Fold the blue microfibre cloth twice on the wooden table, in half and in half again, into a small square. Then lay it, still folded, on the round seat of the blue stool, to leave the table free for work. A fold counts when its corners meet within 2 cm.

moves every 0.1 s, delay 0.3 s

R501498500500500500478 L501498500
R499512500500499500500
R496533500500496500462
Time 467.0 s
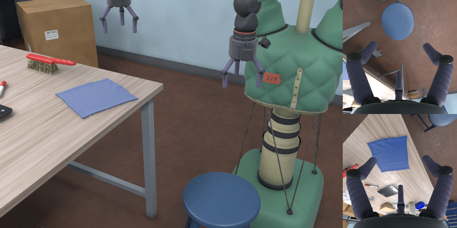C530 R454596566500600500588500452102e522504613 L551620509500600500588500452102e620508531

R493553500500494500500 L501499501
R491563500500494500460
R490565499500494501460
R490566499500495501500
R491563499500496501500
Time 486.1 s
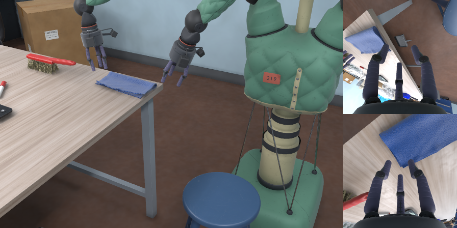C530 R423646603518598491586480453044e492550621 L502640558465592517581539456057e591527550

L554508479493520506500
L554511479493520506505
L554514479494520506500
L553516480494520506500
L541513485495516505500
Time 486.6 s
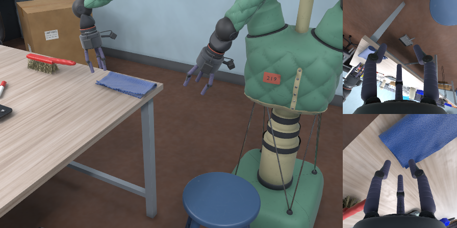C530 R423647603518598490584479451047e492552621 L526644548461590520558541429071e605521540

hold
hold
L503500500
hold
hold
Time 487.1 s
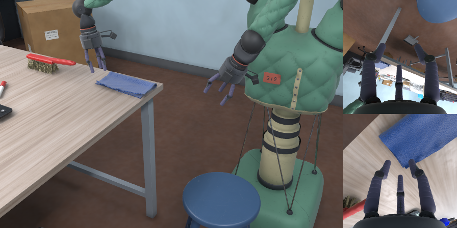C530 R423647603518598490585479451047e492552621 L538648544460589522543540419071e614522534

R506512501500503500500
R510526503500505500500
R510534503
R507529502500503500484
R504517501
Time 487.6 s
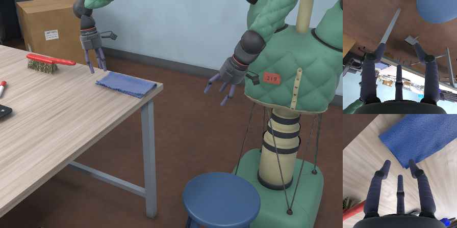C530 R424651604518598490583479449047e492553621 L539648544460589522543539419071e614522534

R503508500500500501469
hold
R503502500
R504502500
hold
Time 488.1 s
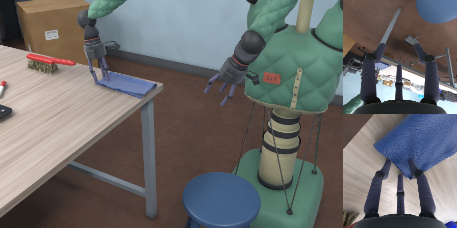C530 R425658604517598489582480447033e491556622 L539648544460589522543539419071e614522534

R503501500500500500492
R503501500500500500492
R502500500500500500494
R502500500500500500494
R502500500500500500495
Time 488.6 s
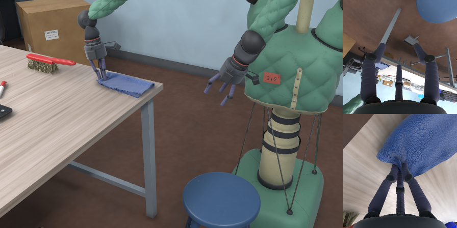C530 R426659604517598489582479447012e491556622 L539648544460589522543539419071e614522534

R502500500500500500495
R504493498502500503495
R509480495505500508500
R515468492508500513500
R521459488511500517500
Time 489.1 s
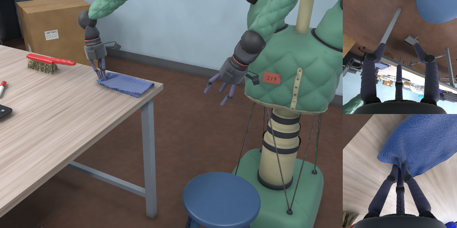C530 R426658604516598490582481447009e491555622 L539648544460589522543539419071e614523534

R525458486512500519500
R529462483513500520500
R532466480513500520500
R536471477513499520500
R535475477512499518500
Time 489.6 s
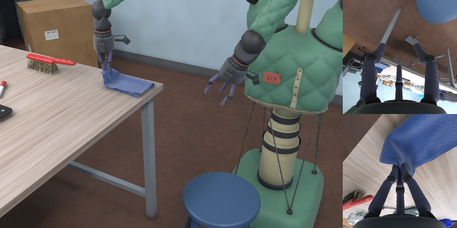C530 R434645599494600504583508446009e503529619 L539648544460589522543539419071e614522534

R525483483508500513500
R513491492
hold
hold
hold
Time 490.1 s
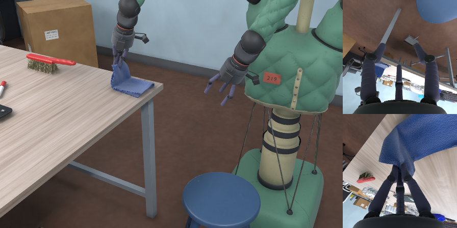C530 R445636591472594518579534449008e515517615 L539648544460589522543539419071e614522534

R504497498501500502500
R517500490504500507500
R532503480509500513500
R542508474512500518500
R543512472513499521500
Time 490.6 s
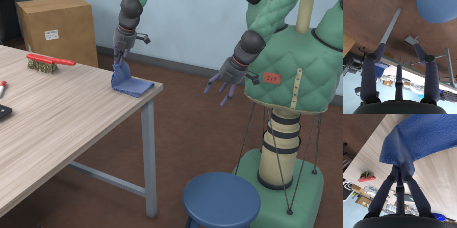C530 R448637590468592521578538450008e516517614 L539648544460589522543539419071e614522534

R537516474512499521500
R532521478511500519500e503529463
R527525482509500517500
R524527485508500514522
R516520490506500510500
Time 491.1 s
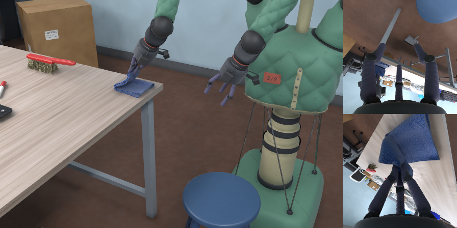C530 R463642580447577535565563458008e522524602 L539648544460589522543539419071e614522534

R509510495
hold
hold
hold
hold
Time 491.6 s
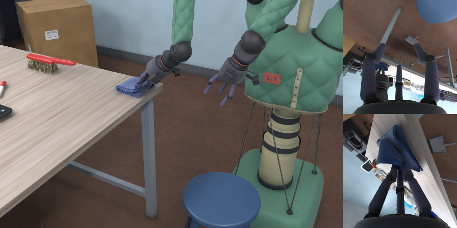C530 R469650576438567541556574464029e521534593 L539648544460589522543539419071e614522534

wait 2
R506479497497500496505 L487503507500503506500
R510462495494500491504 L472507515500505513500
R508459497490500486500 L461510521500508518500
R504472502488500482500 L458511522500508520500
R495485508487500480500 L457511522500509521500
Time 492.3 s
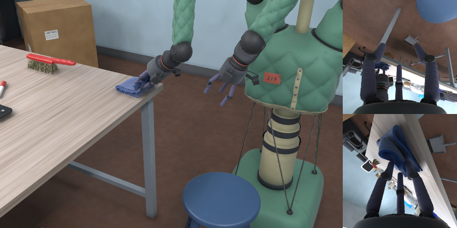C530 R469648575439569540558573463030e523528595 L536649545458588523541541418071e614526536

R489492512487500480496 L457511522500509521500
R485495515487500480500 L457510523500509522500e496554519
R484496517487500480500 L458510523500508522500e490548514
R484499516487500480500 L458510523500508522500e484548511
R484502515486501480500 L457510522500508522500e479547508
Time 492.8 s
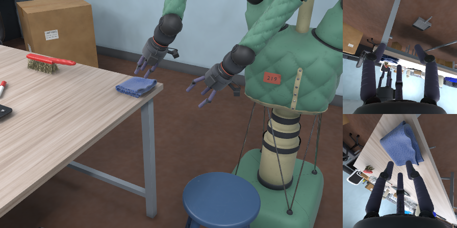C530 R468639578462589525575545452030e523516607 L516655555438572530515549414071e614547545

R485506514487500481500 L457511522500508522500e479549509
R485510514487500481500 L457511522500508522500
R485514514487500481500 L458510523500508521500
R486516513487500482500 L461510522500508520500e475552509
R491512509490500487500 L473506516500506515500e480537505
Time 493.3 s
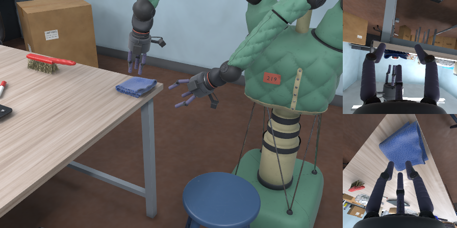C530 R461641584490599508583513446030e515515615 L498660564423551539490550414071e606567549

L486503508
R500500501
hold
hold
hold
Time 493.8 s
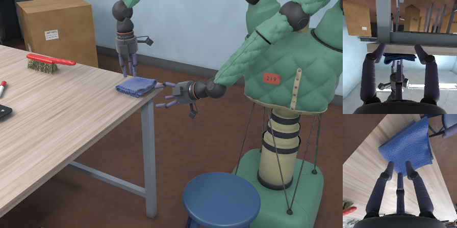C530 R457646588507600495583492445030e508521618 L487663570419537545474547416071e599580551

hold
hold
L501498500
L500498500
hold
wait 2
